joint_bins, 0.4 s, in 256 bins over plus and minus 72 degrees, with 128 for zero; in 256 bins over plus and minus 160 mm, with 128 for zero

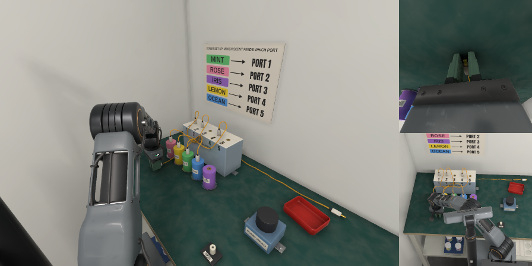R joints -57 39 85 0 56 60, 340 441 16, 0 0 -100, 4 100 0, 15. Torso joints 430. Base. Camera 94 -205 530, 55 69 -47, 78 -63 -2

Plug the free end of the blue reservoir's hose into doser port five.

125 134 118 128 132 159 1 128 128 128 128
